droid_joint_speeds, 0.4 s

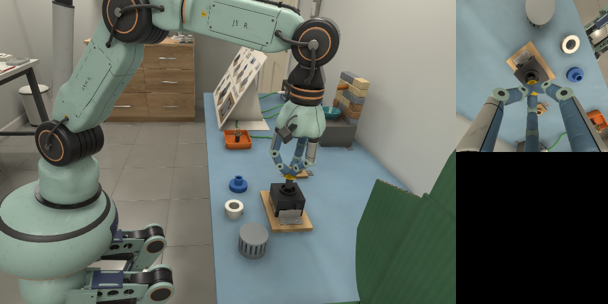R joints 41 19 69 9 81 -141, 446 -329 121, 0 0 -100, -17 99 0, 4, tips 0 -6 145, 9 5 146, -11 7 145. Torso joints 47. Base. Camera 148 -725 431, 31 81 -50, 94 -33 4

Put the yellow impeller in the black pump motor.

[0.00, 0.00, 0.03, 0.00, -0.03, 0.00, 0.77, 0.000, 0.000, 0.000, 0.000, 0.000, 0.000, 0.000, 0.000, 0.000, 0.000, 0.000, 0.000, 0.000]
